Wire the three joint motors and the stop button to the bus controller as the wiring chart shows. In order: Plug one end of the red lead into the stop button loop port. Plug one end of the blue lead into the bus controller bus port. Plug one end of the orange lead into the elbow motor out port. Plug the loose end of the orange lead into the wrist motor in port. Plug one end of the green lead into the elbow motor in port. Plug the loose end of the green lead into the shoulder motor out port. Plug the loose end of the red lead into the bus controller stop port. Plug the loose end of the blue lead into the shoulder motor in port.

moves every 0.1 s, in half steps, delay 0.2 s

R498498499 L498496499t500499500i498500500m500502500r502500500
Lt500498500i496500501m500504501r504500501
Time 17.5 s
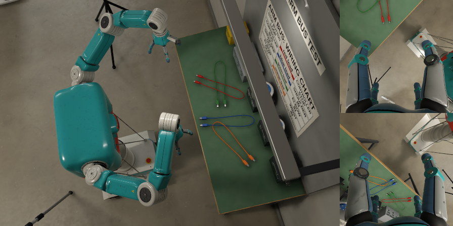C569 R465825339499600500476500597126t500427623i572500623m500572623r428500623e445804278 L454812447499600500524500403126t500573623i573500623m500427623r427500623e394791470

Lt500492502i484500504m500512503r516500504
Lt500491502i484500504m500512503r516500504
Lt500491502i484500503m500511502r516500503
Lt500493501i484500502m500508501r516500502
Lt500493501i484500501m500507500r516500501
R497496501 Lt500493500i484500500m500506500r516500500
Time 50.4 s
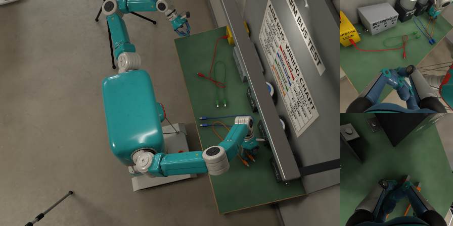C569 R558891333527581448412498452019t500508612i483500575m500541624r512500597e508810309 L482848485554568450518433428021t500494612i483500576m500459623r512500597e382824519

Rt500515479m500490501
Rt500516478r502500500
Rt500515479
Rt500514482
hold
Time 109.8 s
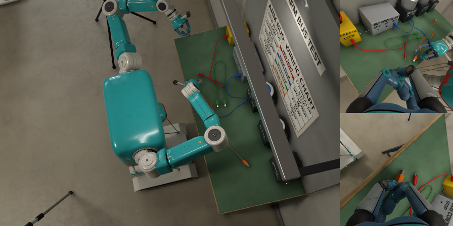C569 R481887434499583556592479533019t500509611i483500574m500541623r513500596e510828338 L482848485554568450518433428021t500494612i483500576m500459623r512500597e382824519

Rt500514480
R498500499
R496508500t500514483
R494518503
R494522503498502499500t500514482
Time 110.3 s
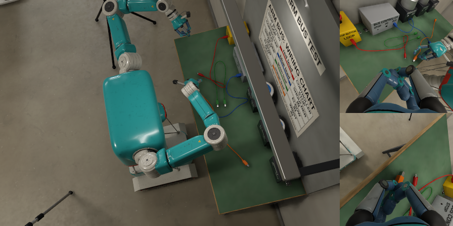C569 R481888434498583556592479534019t500509611i483500574m500541623r513500596e510828339 L482848485554568450518433428021t500494612i483500576m500459623r512500597e382824519

R496522502t500514481
Rt500514480
R499512497
Rt500513483
hold
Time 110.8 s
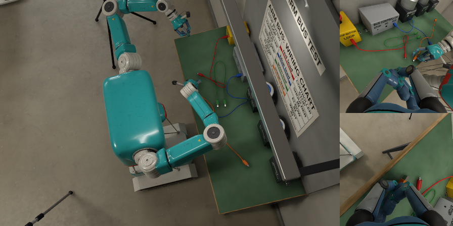C569 R480891435499583556592478533018t500510609i482500574m500541623r513500595e509830340 L482848485554568450518433428021t500494612i483500576m500459623r512500597e382824519

R499510497501502503500t500513483
R498510496509508508500t500513482
R497512494514512513500
R499516495510510511500t500513484
R502522497
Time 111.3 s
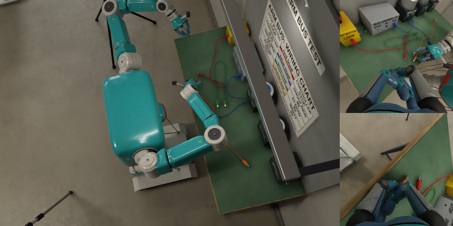C569 R479891434499579561594480528018t500510608i482500574m500541623r513500595e511833337 L482848485554568450518433428021t500494612i483500576m500459623r512500597e382824519

R506522497t500513483
Rt500513482
hold
Rm500502502
Rt500508491m500500501
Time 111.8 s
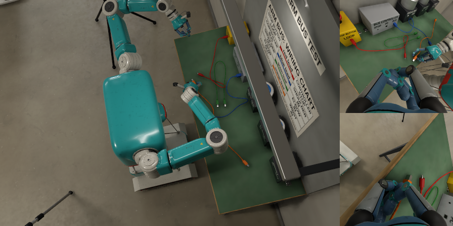C569 R480893434499578563595481525018t500509610i483500574m500540622r513500596e511836336 L482848485554568450518433428021t500494612i483500576m500459623r512500597e382824519

Rt500514482m500498501
Rm500494502
hold
Rt500515479
Rt500514480
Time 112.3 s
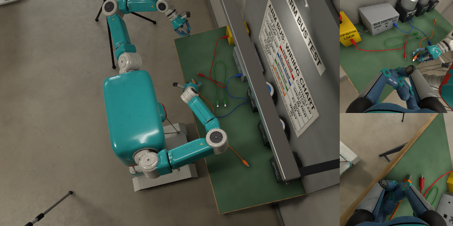C569 R480893434499578563595481525017t500508611i483500574m500539623r513500596e511836336 L482848485554568450518433428021t500494612i483500576m500459623r512500597e382824519

Rt500514483
hold
Rt500514482
Rt500514481
Rt500514480
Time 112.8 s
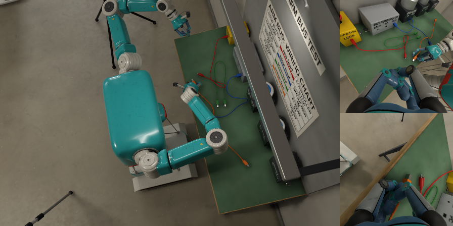C569 R480893434500578563595480525016t500508612i483500574m500538624r513500596e511836336 L482848485554568450518433428021t500494612i483500576m500459623r512500597e382824519

hold
Rt500514483
hold
R498504503t500514482
Rt500514481
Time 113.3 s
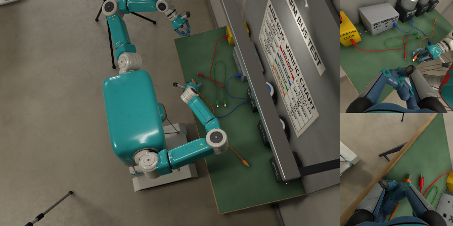C569 R480893434500578563595480525016t500509611i483500574m500538624r513500596e511836336 L482848485554568450518433428021t500494612i483500576m500459623r512500597e382824519

R498502503t500514480m500496501
hold
Rt500514483
hold
Rt500508490m500501499
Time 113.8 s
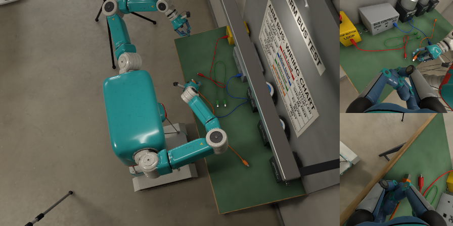C569 R481892434499578563595481525014t500509610i483500574m500537624r513500596e511836336 L482848485554568450518433428021t500494612i483500576m500459623r512500597e382824519

Rt500514481m500500499
Rt500515479m500492501
Rm500491502
hold
Rt500514482
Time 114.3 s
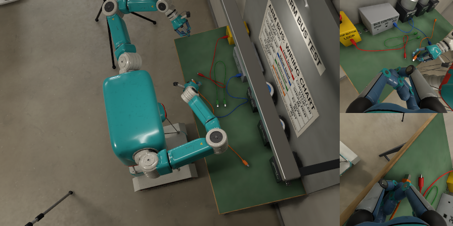C569 R481892434499578563595481525014t500509610i483500574m500536625r513500596e511836336 L482848485554568450518433428021t500494612i483500576m500459623r512500597e382824519

R495506501
hold
hold
Rt500515479
Rt500514480
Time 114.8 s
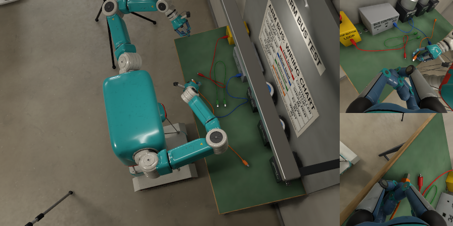C569 R481892434500578563595480524013t500508611i483500574m500535626r513500596e511835336 L482848485554568450518433428021t500494612i483500576m500459623r512500597e382824519

Rt500514483
hold
Rt500514482
R495504504t500514481
R494502506t500514480
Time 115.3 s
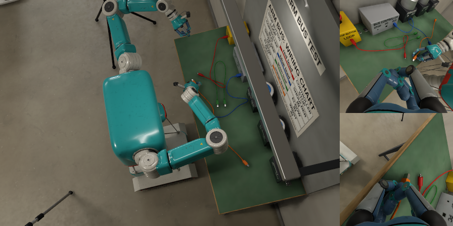C569 R481892434500578563595480524013t500508612i483500574m500535626r513500596e511835336 L482848485554568450518433428021t500494612i483500576m500459623r512500597e382824519

R494502506
Rt500514483
hold
Rt500514482
Rt500508489m500503498
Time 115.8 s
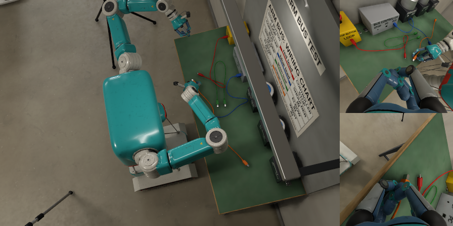C569 R481892435499578563595481525012t500509611i483500574m500534626r513500596e511835337 L482848485554568450518433428021t500494612i483500576m500459623r512500597e382824519

Rt500514480m500500498
Rm500491500
Rt500514482
hold
hold
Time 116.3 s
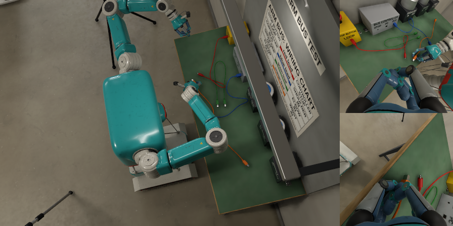C569 R481892435499578563595481525012t500509611i483500574m500534625r513500596e511835337 L482848485554568450518433428021t500494612i483500576m500459623r512500597e382824519

Rt500514481
Rt500515480m500492499
hold
Rt500514483
hold
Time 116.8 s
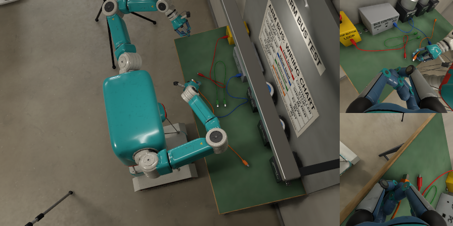C569 R481892435499578563595481525010t500509610i483500574m500533626r513500596e511835337 L482848485554568450518433428021t500494612i483500576m500459623r512500597e382824519

Rt500514482
Rt500514481
R495502501t500514480
R493490500
R491472495t500514483e499476497
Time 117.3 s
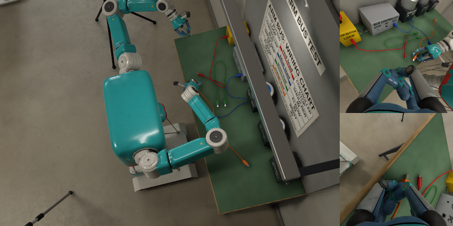C569 R481892435499578563595481525011t500509611i483500574m500533626r513500596e511835337 L482848485554568450518433428021t500494612i483500576m500459623r512500597e382824519

R494440483m500494499e501452482
R497416466t500514482m500493499 Le500500500
R500406444m500492499
R501416436499502502500t500513485m500491498
R500446456m500491498
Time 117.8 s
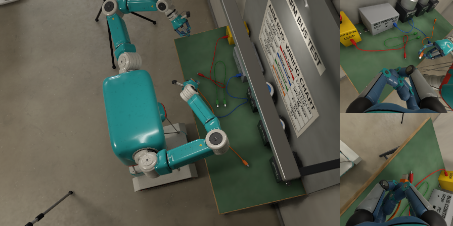C569 R480876428498578562595482525007t500509610i483500574m500530626r513500596e512824329 L482848485554568450518433428021t500494612i483500576m500459623r512500597e382825519

R497482485m500490498
R500496500
hold
hold
R504462458501512510500
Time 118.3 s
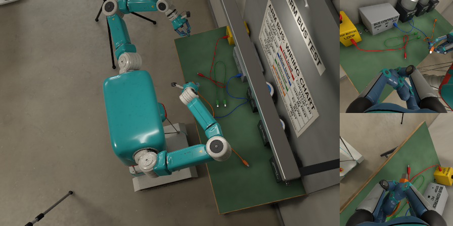C569 R480870422498578562595482525007t500509611i483500574m500529627r513500596e512819324 L482848485554568450518433428021t500494612i483500576m500459623r512500597e382824519

R511430414502524520500t500513483
R518428390503534530500e491474377
R522442388502538536500t500512486e483486367
R528454389503540539500e471496360
R534464386505542540500
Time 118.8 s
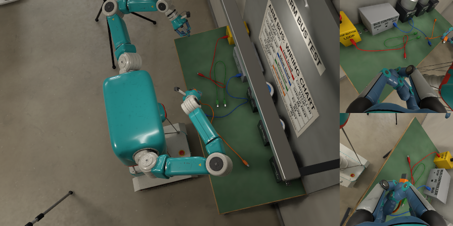C569 R484856401497577564600502502006t500509610i483500574m500529627r513500596e510815299 L482848485554568450518433428021t500494612i483500576m500459623r512500597e382825519

R540472384509542540500
R546480386510542538500
R556492389510542538500
R561500392513542538500t500513485e402516387
R569510397516540537500t500513484
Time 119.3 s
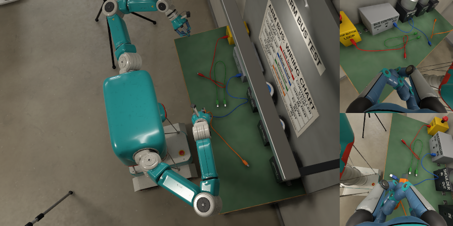C569 R495850374497571570589534469007t500509611i483500574m500529627r513500596e498818268 L482848485554568450518433428021t500494612i483500576m500459623r512500597e382825519

R574518402517540535500
R580528410517540535500t500513483
R585534418519542534500
R589542427520542533500t500512486
R595550437520542533500
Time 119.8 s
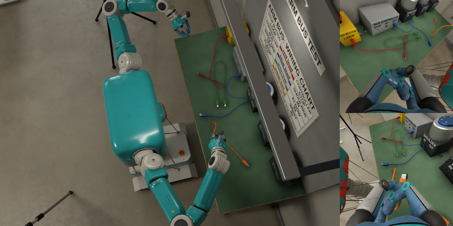C569 R517856346505558582550569448006t500509610i483500574m500529627r513500596e472823243 L482848485554568450518433428021t500494612i483500576m500459623r512500597e382825519

R598558455523542532500
R600562472524542530500
R596564498525542529500e544550516
R588564524525542524500t500513485
R571554549523538520500
